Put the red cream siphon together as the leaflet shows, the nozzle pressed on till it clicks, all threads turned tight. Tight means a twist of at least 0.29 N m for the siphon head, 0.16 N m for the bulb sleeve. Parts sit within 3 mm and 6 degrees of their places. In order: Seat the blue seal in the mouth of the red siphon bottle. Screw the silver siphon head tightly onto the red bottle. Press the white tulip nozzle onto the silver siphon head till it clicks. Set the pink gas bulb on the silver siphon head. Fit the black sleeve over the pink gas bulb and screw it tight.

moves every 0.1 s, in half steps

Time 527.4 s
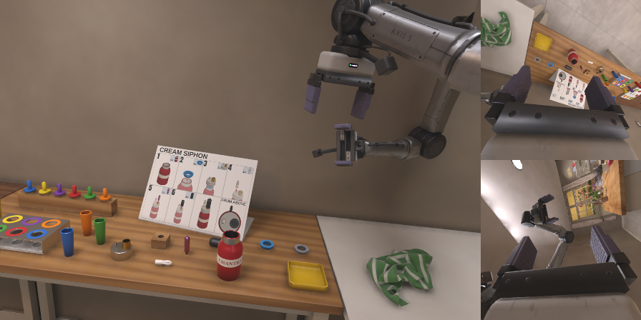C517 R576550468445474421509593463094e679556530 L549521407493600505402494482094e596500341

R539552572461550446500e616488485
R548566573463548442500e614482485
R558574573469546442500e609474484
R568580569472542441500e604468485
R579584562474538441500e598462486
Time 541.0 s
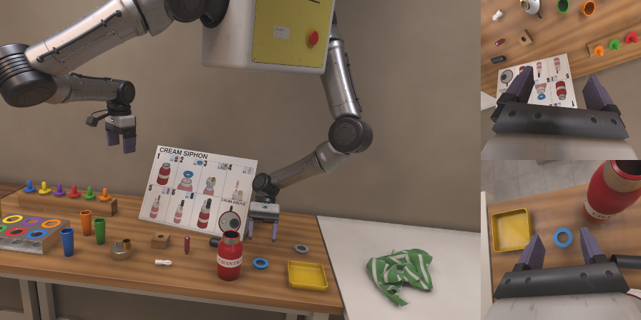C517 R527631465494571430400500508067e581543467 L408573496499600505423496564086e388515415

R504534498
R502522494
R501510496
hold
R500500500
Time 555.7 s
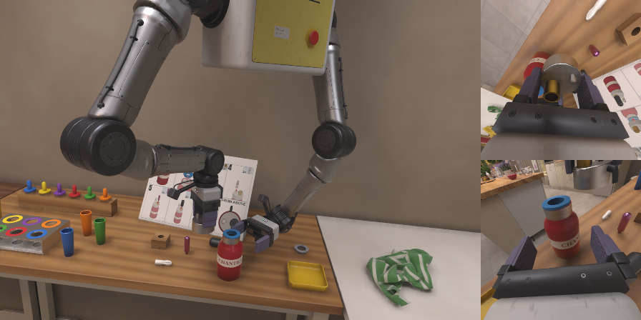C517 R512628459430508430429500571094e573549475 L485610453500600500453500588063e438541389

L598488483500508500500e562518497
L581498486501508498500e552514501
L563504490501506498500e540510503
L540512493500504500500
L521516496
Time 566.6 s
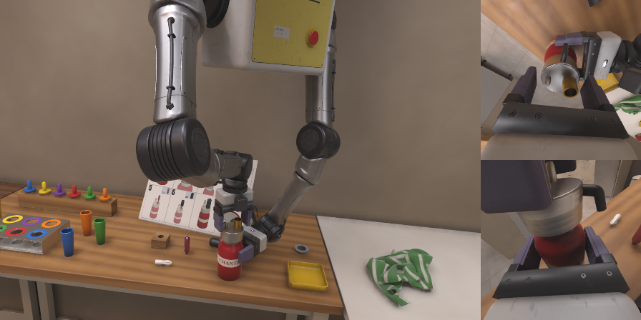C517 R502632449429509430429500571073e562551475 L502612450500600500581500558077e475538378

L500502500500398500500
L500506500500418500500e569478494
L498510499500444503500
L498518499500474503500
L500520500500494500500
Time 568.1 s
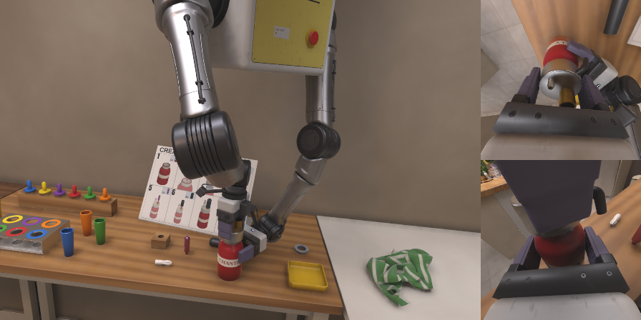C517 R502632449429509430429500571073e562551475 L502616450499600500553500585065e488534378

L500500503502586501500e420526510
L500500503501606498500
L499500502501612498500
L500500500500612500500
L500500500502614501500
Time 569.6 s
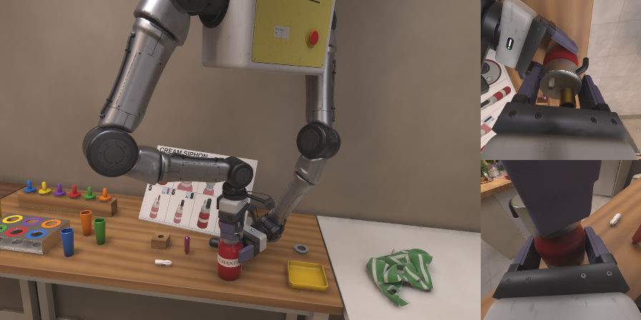C517 R502632449429509430430501571073e562551475 L503617449501600499454500411065e434549410

L495502504502614501500
L495502504502614501500
L495502504502614501500
L496502505502612501500
L496502505502604501500
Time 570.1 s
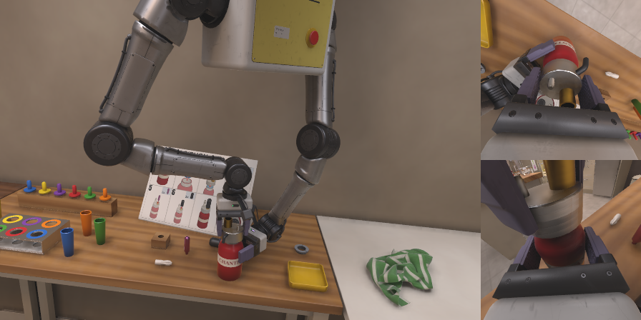C517 R502632449429508430430501571073e562551475 L502617449501600499400501494065e425549431

L496502505502584501500
L496502505502558501500e494496541
L496500505502530501500
hold
hold
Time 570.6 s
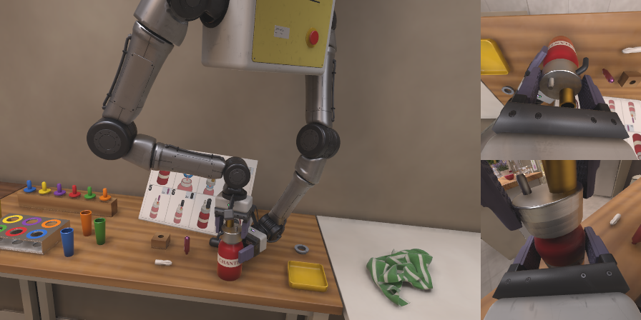C517 R502632449429508430430501571073e562551476 L502617449501600499404501529065e424549440

L500500500500500500500
hold
hold
hold
L500500500
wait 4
L500500500500500500512
hold
hold
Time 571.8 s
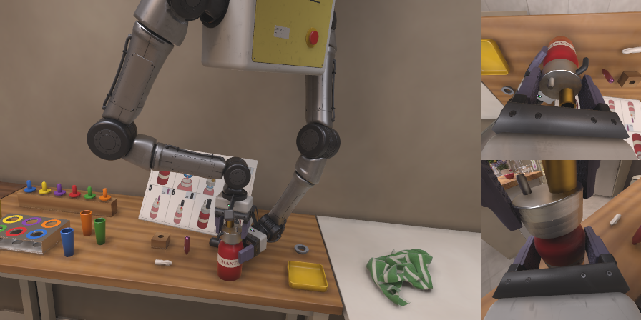C517 R502632449429509430429500571073e562551475 L502617449500600499404501529065e424549440

hold
hold
hold
L499494502
L498480503502500501500
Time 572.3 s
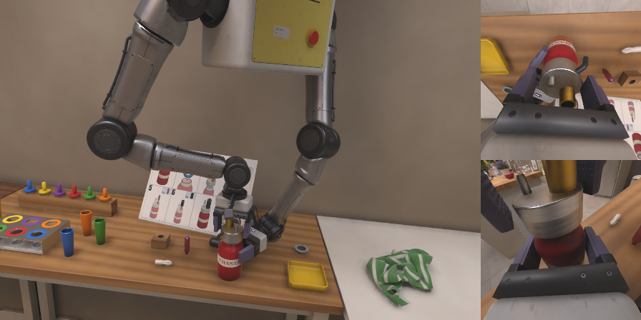C517 R502632449430509430429500571073e562551475 L502616449500600499404501529077e424549440

L496476505502490501500
L498482503500466500500
L500490500500438500500
L501496498500412500500
L500500500500396500500
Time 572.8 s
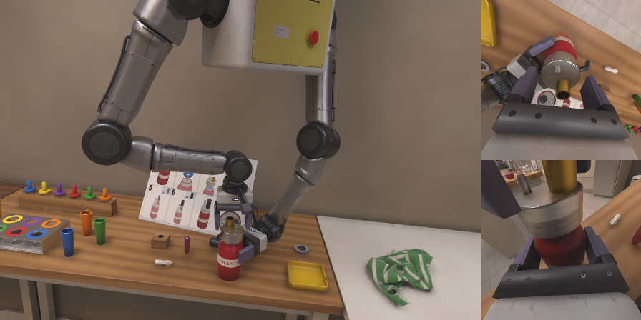C517 R502632449430509430429500571073e562551475 L502612450500600499403500477077e425549430

L500500500500388500500
L500500500500388500500
L500500500500388500500
L500500500500388500500
L500500500502390501500
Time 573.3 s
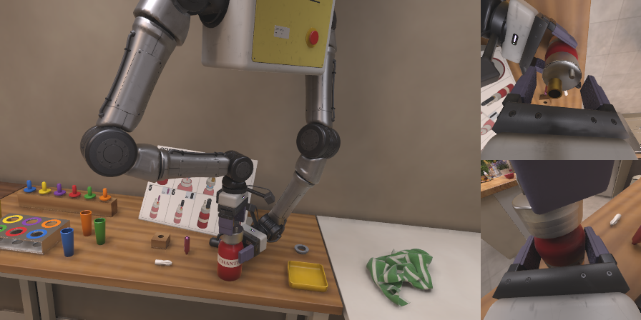C517 R502632449429509430429500571073e562551475 L502612450501600499471500404077e433548408

L500500500502388501500
L500500500500388500500
L500500500500390500500
L499500502500390500500e552488451
L500500500500388500500
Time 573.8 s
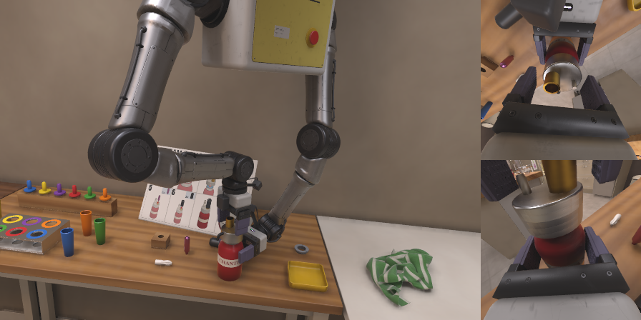C517 R502632449429509430429500571073e562551475 L502612450501600500568500427077e447545392

L500500500500388500500
L500500500500388500500
L500500500500388500500
L500498500500388500500e576478465
L500500500499388502500
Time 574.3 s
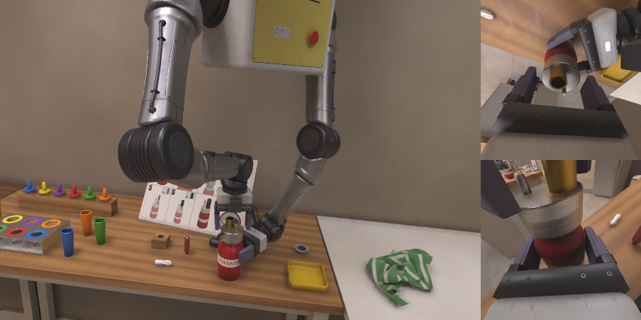C517 R502632449429509430429500571073e562551475 L502612450500600500597499523077e466540381

L499500502499388502500
L502500501502390501500e590470480
L500498500502390501500
L500500500500388500500
L500500500500388500500e604462505
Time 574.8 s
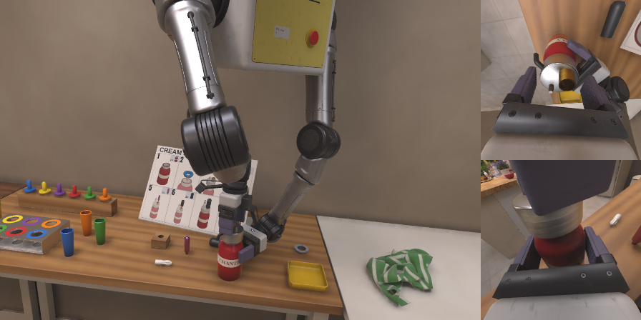C517 R502632449429509430429500571073e562551475 L502613450500600500529500596077e492532376

L499500502500390500500
L497500500499398502500
L500504500499420502500e574472525
L500512500500448500500
L498520499502476501500
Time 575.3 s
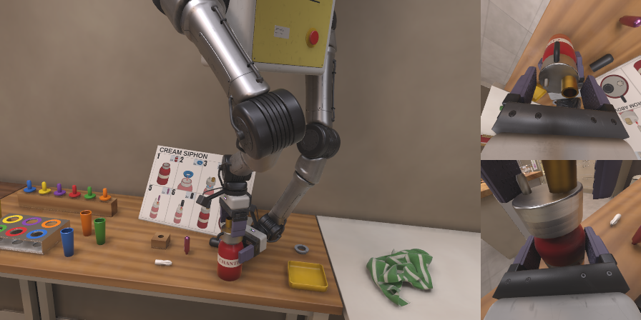C517 R502632449430509430429500571073e562551475 L502614450500600500458500591077e513524382

L500520500
L499514502
L499506502500502500476
hold
L500500500
hold
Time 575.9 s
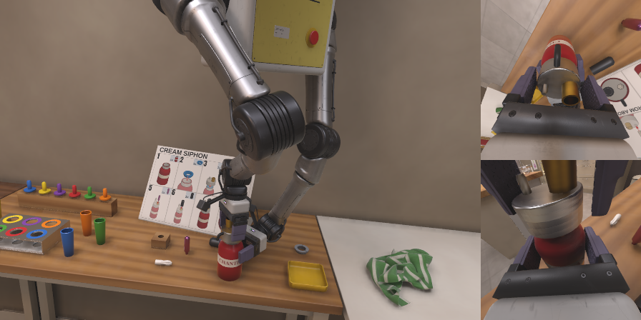C517 R502632449430509430429500571073e562551475 L502617450499600500458500591076e513525383

hold
hold
hold
hold
L498500503502510501500
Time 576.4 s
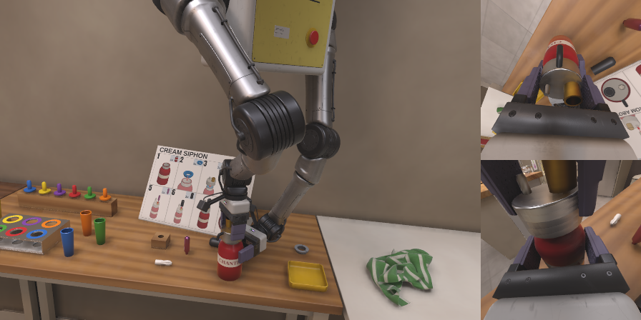C517 R502632449429509430429501571073e562551475 L502617449500600499458501591065e514525383

L498500503502532501500
L496500505500562500500
L498500506500590500500e411536476
L499500504503608500500
L498500503503612500500
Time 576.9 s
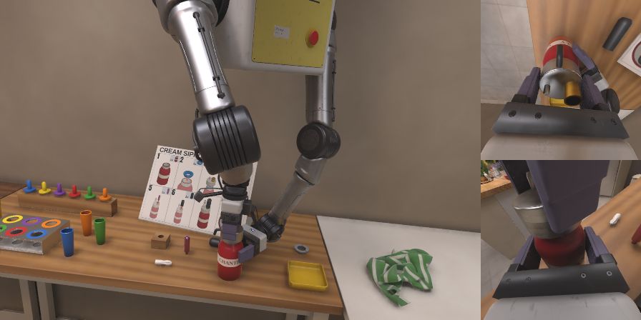C517 R502632449429509430430501571073e562551475 L502617449500600500529500596065e496531378

L499500502502612501500
L499500504500614500500e394536508
L499500502500614500500
L498500503500614500500
L499500502500614500500
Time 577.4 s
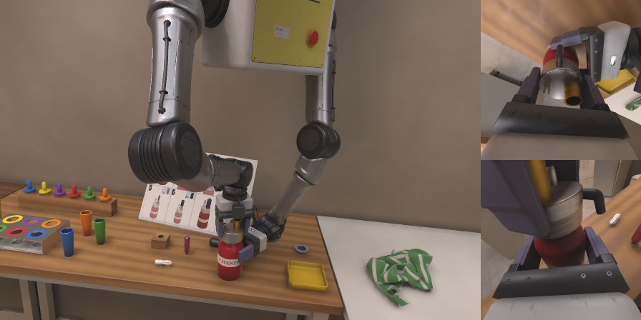C517 R502632449429509430430501571073e562551475 L502617450500600500597500523065e471540381

L499500502500614500500
L499500502502614501500e416522542
L499500502502614501500
L498500503500614500500
L499500502500614500500
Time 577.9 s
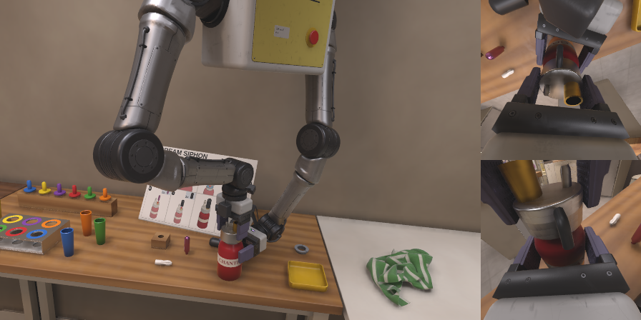C517 R502632449429509430430501571073e562551475 L502617450501600500569499427065e450546392

L499500502502612501500
L499500502502614501500
L498500503500614500500
L498500503500614500500
L497500500503614500500e452508571
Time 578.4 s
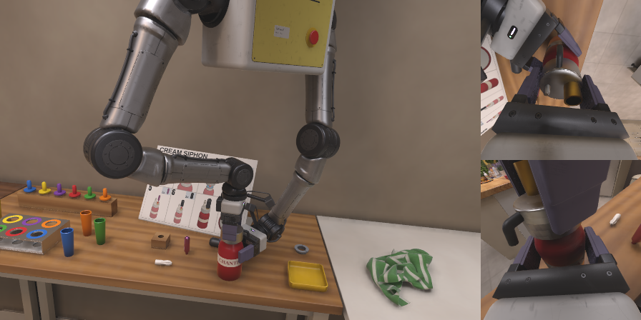C517 R502632449429509430430501571073e562551476 L502617450501600499472500404065e436549406

L497500500503614500500
L498500503500614500500
L498500503500614500500
L497500500502614501500
L497500500503614500500
